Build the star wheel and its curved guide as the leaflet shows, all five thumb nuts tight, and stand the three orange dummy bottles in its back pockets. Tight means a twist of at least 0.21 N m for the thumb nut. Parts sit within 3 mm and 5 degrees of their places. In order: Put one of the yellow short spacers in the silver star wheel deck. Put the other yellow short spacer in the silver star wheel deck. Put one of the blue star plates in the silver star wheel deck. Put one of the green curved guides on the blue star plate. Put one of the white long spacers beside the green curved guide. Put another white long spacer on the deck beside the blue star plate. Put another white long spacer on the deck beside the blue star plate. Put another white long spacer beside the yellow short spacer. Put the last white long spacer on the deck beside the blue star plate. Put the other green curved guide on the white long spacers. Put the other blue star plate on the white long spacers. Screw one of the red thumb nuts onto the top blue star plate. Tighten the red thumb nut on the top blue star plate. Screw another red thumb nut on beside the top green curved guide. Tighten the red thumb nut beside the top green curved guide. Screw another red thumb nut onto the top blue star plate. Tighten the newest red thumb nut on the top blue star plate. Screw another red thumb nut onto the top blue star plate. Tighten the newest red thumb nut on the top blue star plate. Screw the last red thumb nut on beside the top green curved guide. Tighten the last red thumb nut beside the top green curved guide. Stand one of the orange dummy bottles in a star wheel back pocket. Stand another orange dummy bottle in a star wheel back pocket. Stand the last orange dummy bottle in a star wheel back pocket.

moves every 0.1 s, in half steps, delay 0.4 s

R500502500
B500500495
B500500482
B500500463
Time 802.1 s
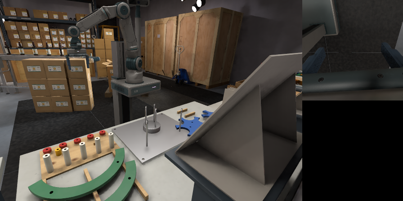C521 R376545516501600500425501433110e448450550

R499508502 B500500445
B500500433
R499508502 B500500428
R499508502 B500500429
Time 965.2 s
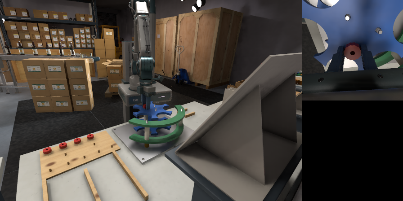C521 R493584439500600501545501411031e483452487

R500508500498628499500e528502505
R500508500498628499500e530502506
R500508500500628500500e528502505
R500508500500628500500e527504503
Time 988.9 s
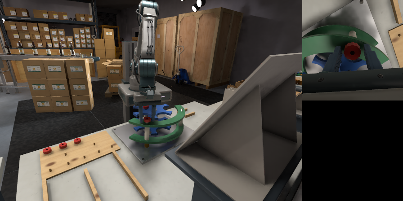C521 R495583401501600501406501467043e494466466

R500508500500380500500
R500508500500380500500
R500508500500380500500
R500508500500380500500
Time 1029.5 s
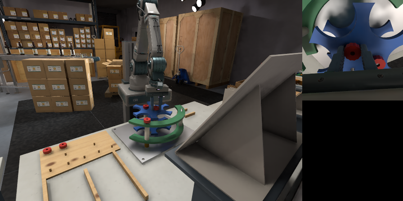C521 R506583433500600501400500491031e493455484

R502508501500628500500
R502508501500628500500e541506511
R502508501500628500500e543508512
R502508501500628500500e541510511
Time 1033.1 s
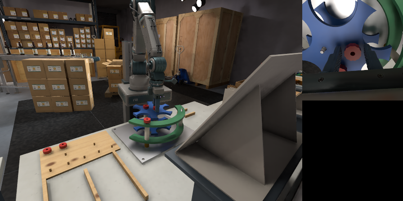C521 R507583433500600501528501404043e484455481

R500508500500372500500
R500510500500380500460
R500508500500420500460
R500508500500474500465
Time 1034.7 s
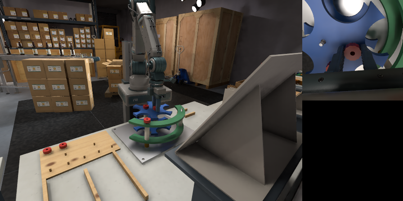C521 R506583433500600501531501405031e482455480

R503508499500628500500
R503508499500628500500
R503508499500628500500
R503508499500628500500
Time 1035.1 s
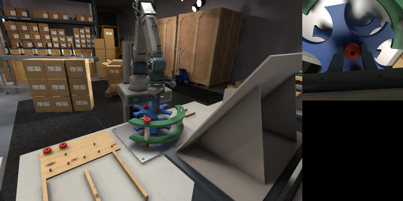C521 R506584433500600501445501417031e488455482

R502508501500628500500
R500508500500628500500
R500508500500628500500
R502508501500628500500
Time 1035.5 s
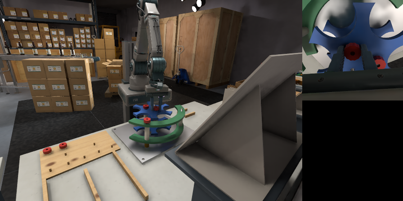C521 R506584433500600501400500491031e493455484

R502508501500628500500
R502508501502628501500
R502508501502628501500
R502508501500628500500e543510512
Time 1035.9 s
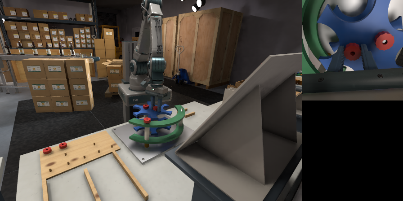C521 R507584433500600501431500572031e499455485

R502508501500628500500e545512512
R502508501500620500500
R502508501500578500500
R502508501500532500500
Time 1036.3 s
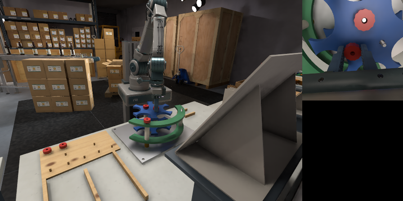C521 R507584433500600501513499599031e505456487

hold
hold
R501508503500496500514
R501508503500486500512
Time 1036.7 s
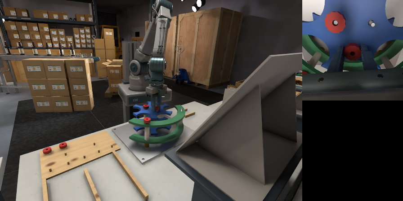C521 R506584433500600501573500568031e513458489

R500508500500446500500
R498508499500402500500
R498508499500378500500
R500508500500374500500
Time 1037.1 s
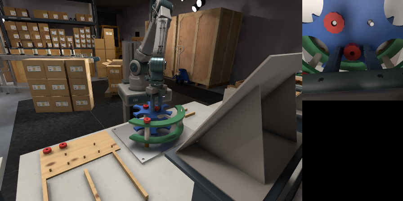C521 R507584433500600501573500569045e513458489

R500508500500374500500
R498506499500372500500
R500506500500372500500
R500508500500372500500
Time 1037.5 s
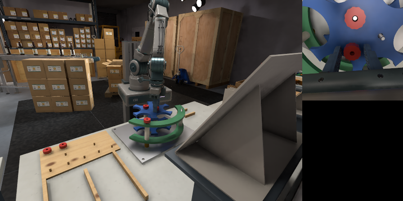C521 R507584433500600501514499599043e508457488

R500508500500374500500
R500508500502374501500
R500508500500374500500
R500508500500372500500
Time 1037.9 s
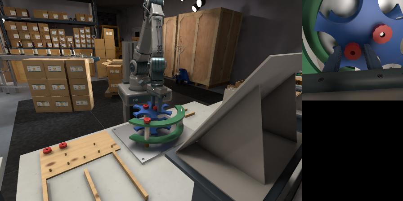C521 R507584433500600500432500573043e501456486

R498508499500372500500
R498508499500372500500
R500508500500374500500
R500508500500374500500
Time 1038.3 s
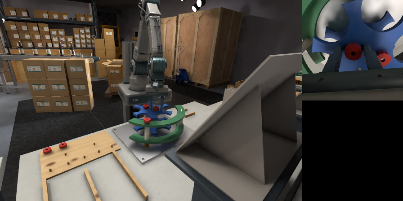C521 R507584433500600501400500494043e495455484

R500508500500374500500
R500508500500372500500
R500508500500372500500
R500508500500374500500
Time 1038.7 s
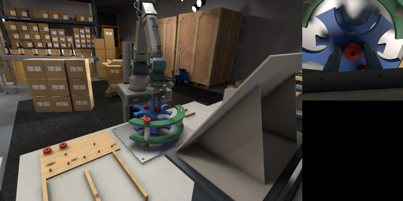C521 R507584433500600501442501418043e489455483

R500508500500374500500
R500508500500374500500
R500508500500372500500
R498508499500380500460
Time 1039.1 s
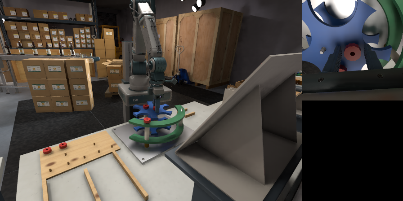C521 R507584433500600501528501404043e484455481

R498508499500420500460
R500508500500474500469
R500508500500542500500
R500508500500596500500
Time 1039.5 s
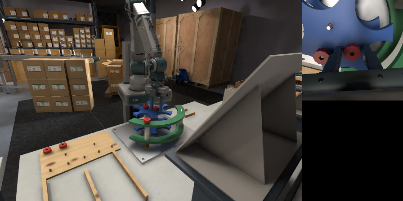C521 R507584433500600501592500461042e477456479

R500508500500622500500
R500508500498628499500
R500508500500628500500
R500508500500628500500
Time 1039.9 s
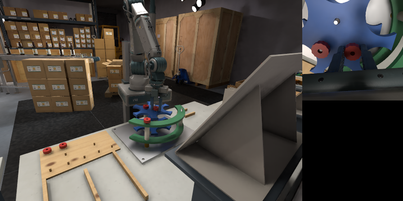C521 R507584433500600501593500464030e476457478

R502508501500628500500
R502508501500628500500
R502508501500628500500
R502508501500628500500
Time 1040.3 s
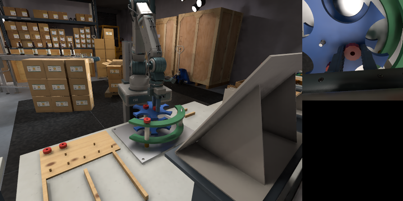C521 R507584433500600501531501405030e482456480

R502508501500628500500
R502508501500628500500
R500508500500628500500
R502508501500628500500
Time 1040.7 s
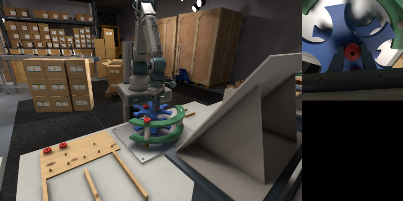C521 R506584433500600501445501416030e488455482

R502508501500628500500
R502508501500628500500
R502508501500628500500
R502508501500628500500
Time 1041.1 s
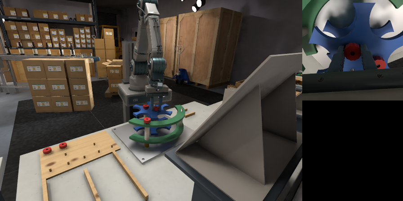C521 R506584433500600501400500491030e493455484

R502508501500628500500
R502508501500628500500
R502508501500628500500e541508511
R502508501500628500500e543510512
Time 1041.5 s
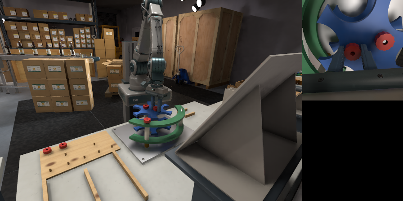C521 R506584433500600501431499572030e499455485

R502508501500628500500e543512512
R502508501500620500500
R502508501500578500500
R502508501500532500500
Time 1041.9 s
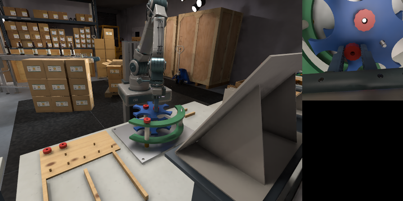C521 R506584433500600501513499599030e506457487

hold
hold
R502508501500496500515
R502508501500488500513
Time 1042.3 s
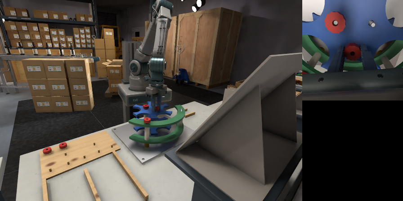C521 R506584433500600501573500569030e513459489

R499508502500446500500
R497508501500402500500
R498508499500378500500
R500508500500374500500
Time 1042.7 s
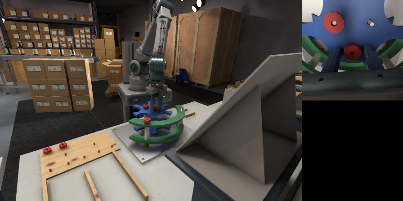C521 R507584433500600501572500569045e514459489

R500508500500372500500
R500508500500372500500
R500508500500374500500
R500508500500374500500
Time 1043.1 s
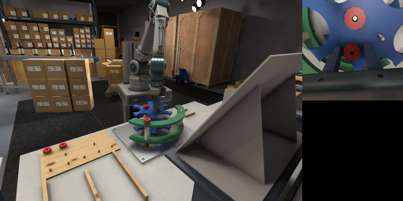C521 R507584433500600501515499599043e509457488

R498506499500372500500
R498508499502372501500
R500508500502374501500
R500508500500374500500
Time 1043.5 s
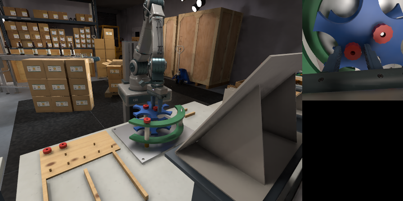C521 R507584433500600500432500574043e501456486

R500508500500374500500
R500508500500372500500
R500508500500372500500
R500508500500372500500
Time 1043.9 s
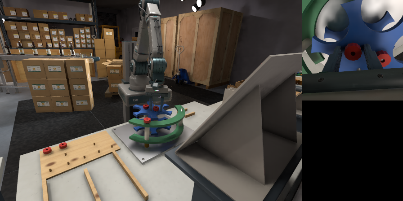C521 R507584433500600501400500493043e495455484

R498508499500374500500
R500508500500374500500
R500508500500374500500
R500508500500372500500
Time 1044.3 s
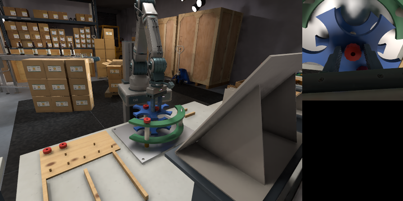C521 R507584433500600501443501418043e490455482

R500508500500372500500
R500508500500374500500
R500508500500374500500
R498508499500380500460
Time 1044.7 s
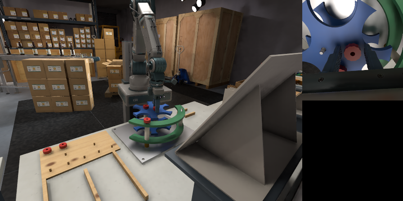C521 R507584433500600501527501404043e484455481

R498508499500420500460
R500508500500466500460
R500508500500492500490
R500508500500500500490
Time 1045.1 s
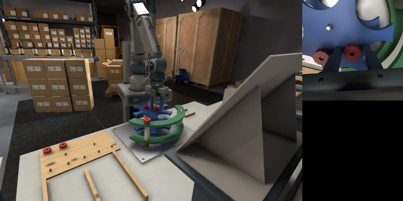C521 R507584433500600501592500461043e477456478

R500508500500500500490
hold
hold
hold
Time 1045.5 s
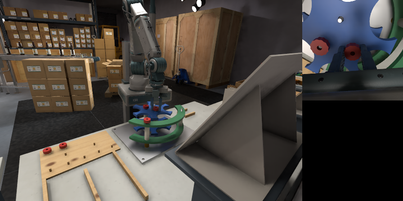C521 R507584433500600501599500485029e474457477

hold
R500508500500550500500
R500508500500600500500
R500508500500626500500
R502508501500628500500
R502508501500628500500
R502508501500628500500
R502508501500628500500
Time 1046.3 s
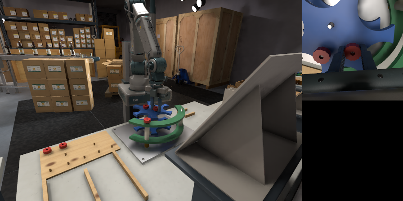C521 R507584433500600501583500445029e477456478

R502508501500628500500
R502508501500628500500
R502508501500628500500
R503508499500628500500
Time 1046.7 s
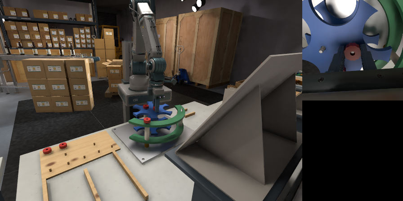C521 R506584433500600501509501400029e483456480

R503508499500628500500
R503508499500628500500
R503508499500624500500
R503508499500604500500
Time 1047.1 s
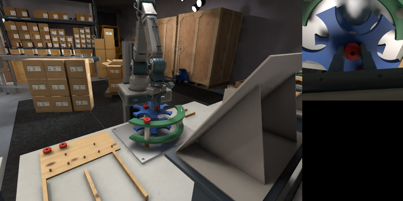C521 R506584433500600501428501431029e489455482

R501508498500580500500
R501508498500566500500
R500508500500564500500
R502508501500564500500
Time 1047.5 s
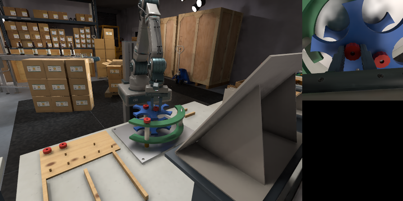C521 R506584433500600501401500511029e495455484

R502508501500564500500
R502508501500562500500
R502508501500562500500
R502508501500562500500
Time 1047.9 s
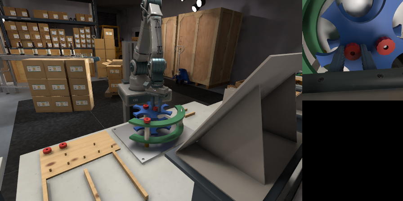C521 R507584433500600501417500556029e498456485

R502508501500564500500
R500508500500564500500
R502508501500564500500
R502508501500564500500
